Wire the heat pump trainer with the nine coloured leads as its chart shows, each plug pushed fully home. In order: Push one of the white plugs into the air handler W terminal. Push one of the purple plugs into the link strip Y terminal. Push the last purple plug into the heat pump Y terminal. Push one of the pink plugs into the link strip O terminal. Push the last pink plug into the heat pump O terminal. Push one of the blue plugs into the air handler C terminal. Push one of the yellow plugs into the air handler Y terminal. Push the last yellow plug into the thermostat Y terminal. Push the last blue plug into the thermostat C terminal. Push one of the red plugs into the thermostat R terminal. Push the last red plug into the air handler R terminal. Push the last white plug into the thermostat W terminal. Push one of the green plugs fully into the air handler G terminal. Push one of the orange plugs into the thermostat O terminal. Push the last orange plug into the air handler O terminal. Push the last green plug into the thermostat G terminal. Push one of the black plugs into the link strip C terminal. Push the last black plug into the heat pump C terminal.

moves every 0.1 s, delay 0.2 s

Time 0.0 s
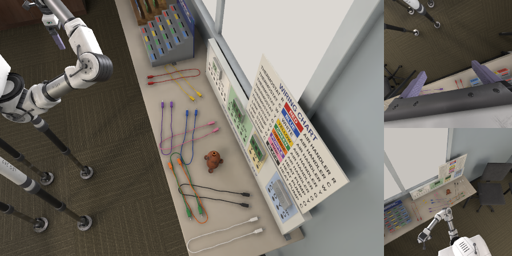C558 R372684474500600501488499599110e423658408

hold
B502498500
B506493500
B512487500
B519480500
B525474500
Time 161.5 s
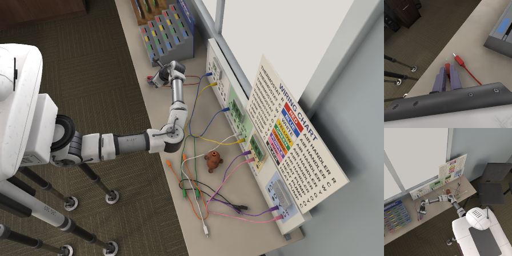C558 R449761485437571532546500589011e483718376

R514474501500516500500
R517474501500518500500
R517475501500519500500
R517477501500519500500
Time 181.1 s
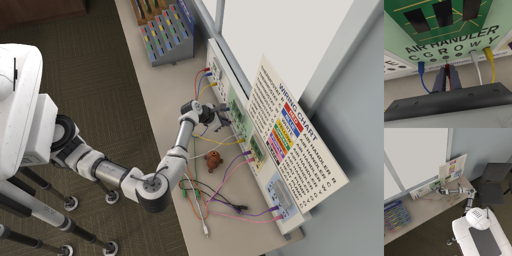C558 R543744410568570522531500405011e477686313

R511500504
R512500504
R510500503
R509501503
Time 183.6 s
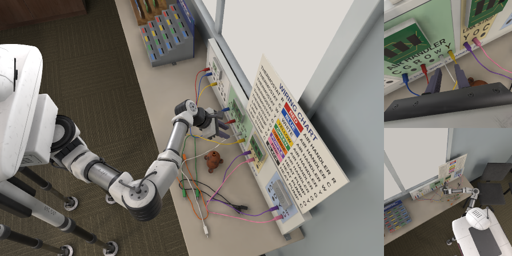C558 R540734388572570499499500400032e470677304

R488505454499520500500
R488505454499520500500
R488505453500520500500
R488506453500519501500
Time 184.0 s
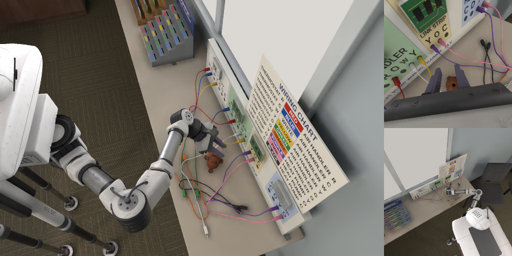C558 R534736367568570479470500404032e464677297

R488506453500519501500e485498486
R488505454500520500500
R488504454499520500500
R488505454499519501500
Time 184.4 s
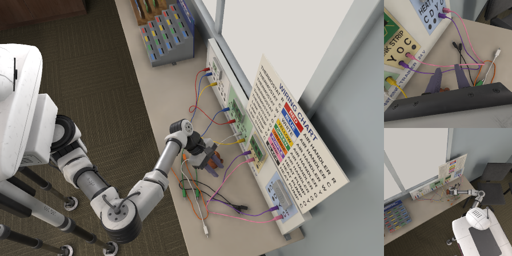C558 R529738347559571461444500417032e458677290

R488505454500519500500
R487505454500519500500
R487507454500519500500
R488512455500519500500
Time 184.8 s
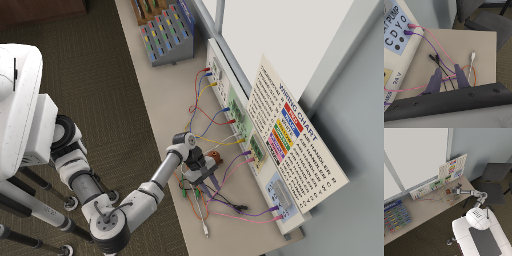C558 R524740326545571445422500437032e451678284

R489518459500518500500
R491525468500514500500
R494531478500509500500
R496530488499505500500
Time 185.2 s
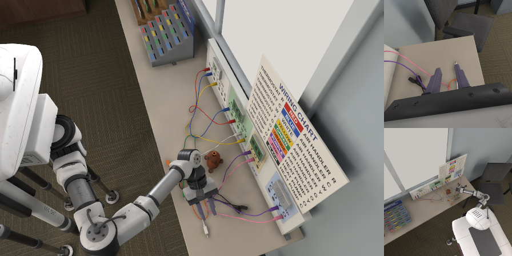C558 R518746307528571435408500461032e445681279

R498526496
R500516500500500500500
R500507501
hold
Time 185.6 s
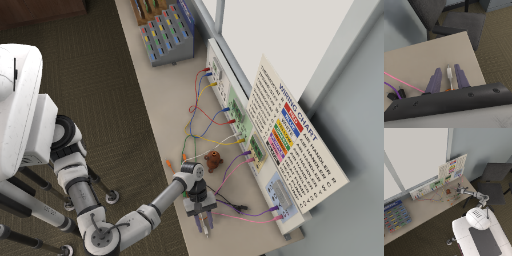C558 R517758301522570432405500470032e445688278

R500500500
hold
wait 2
R501504501500501500500
R501507501500503500500
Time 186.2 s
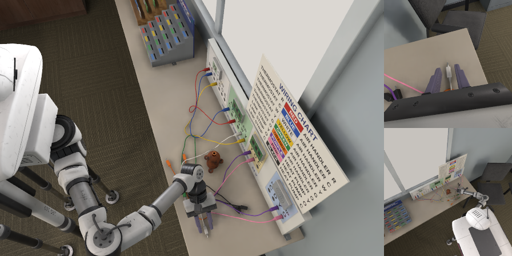C558 R517760301522571433405500470032e446689278

R501507501
R500505501
R500503500
hold
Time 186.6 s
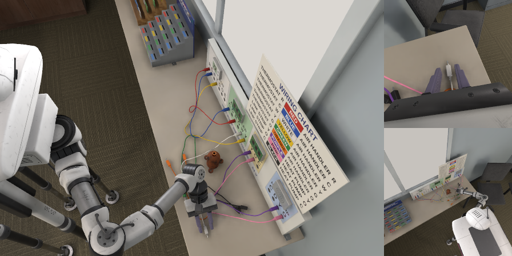C558 R517762301520571432404500472032e447691279

R500500500
hold
hold
hold
R500500500500500500468
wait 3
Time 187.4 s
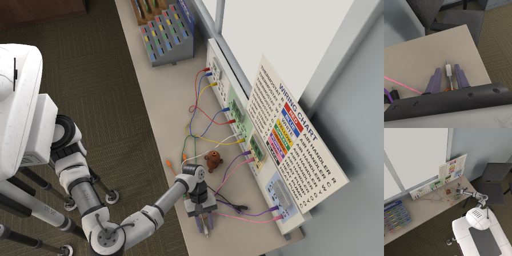C558 R517763301520571432404500472032e447691279

hold
hold
hold
hold
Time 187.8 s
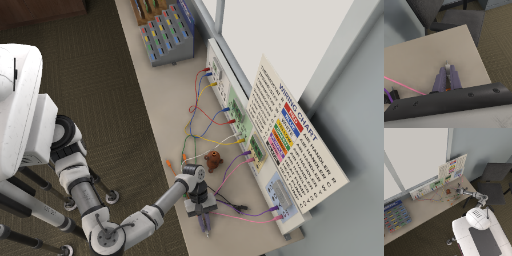C558 R517763301520571432404500472011e447691279

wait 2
R500494500
R499486501
R498476506500498500500
R496467512500496500500e497467504
R492460518500494500500e496456507
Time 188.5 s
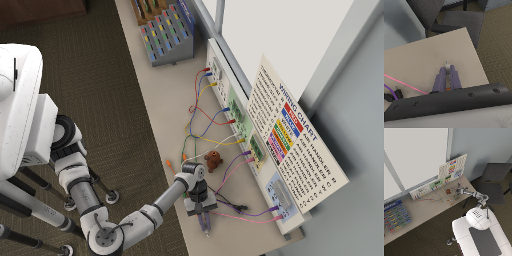C558 R517759302520571432404500472011e447690279

R490457524500492500500e494461507
R489458529500490501500e494471506
R488460532499489501500e495477505
R486462534499489500500
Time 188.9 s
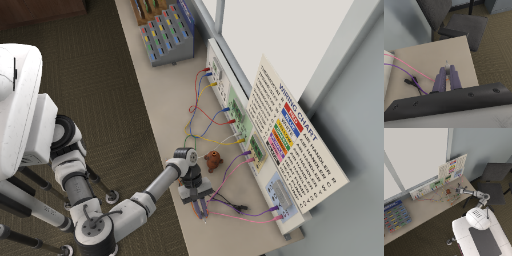C558 R513741311528570435408501461011e444674281

R485464536500488500500
R486465538500487500500e500490505
R486465538500487500500e502492506
R485466538500487500500e503487509
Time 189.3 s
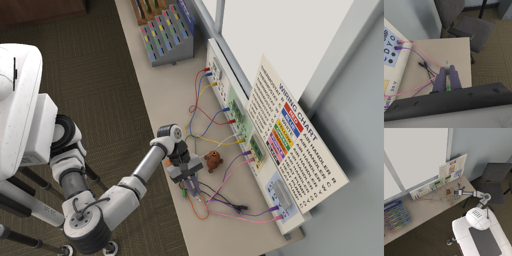C558 R507725326539570440416500445011e442665283

R485466539499487500500e505484512
R487470541499487500500
R489476543500487500500
R492486548500487500500
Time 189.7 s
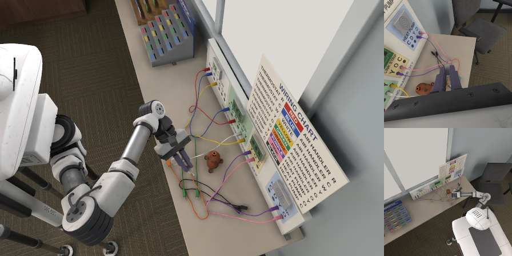C558 R500710343550569449429500430011e444659287

R493494552500487500500
R495498555500488500500
R495499555500487499500
R495500555500487499500
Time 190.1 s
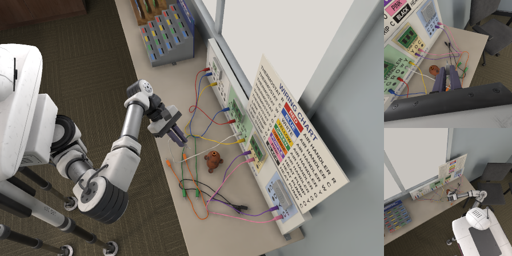C558 R496704365560569459444500417011e452654298

R495500555501487500500e526499539
R496501555501487500500e528507539
R497502555500487500500e524505540
R501506553500487500500e521506539
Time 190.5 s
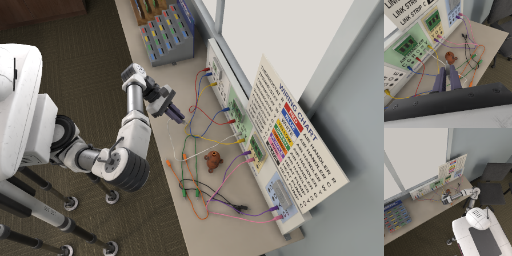C558 R494704389567569472461500408011e463651315

R506511552500486499500e525520536
R512518550501486499500e524526533
R516523548501487500500
R517524547501487500500
